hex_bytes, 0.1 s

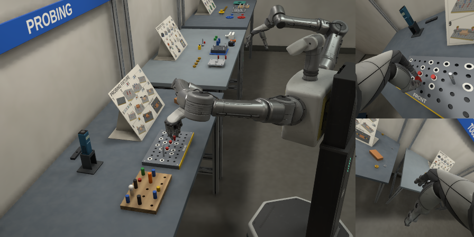R 446 702 2126, 0 100 0, -82 0 58, 104, tips 9 -10 133, 25 112 135, 7 113 135, -11 113 131. L -67 916 1484, 0 100 0, 85 0 53, 3, tips 16 -36 134, 18 -63 136, 7 -48 68, -11 -46 61. Base. Camera 1000, -3 48 87, 100 5 0

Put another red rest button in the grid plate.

800800800800800800000800800800800800800800800800800800800827826867800800800FFF800800800800800800800800800800800800800800800
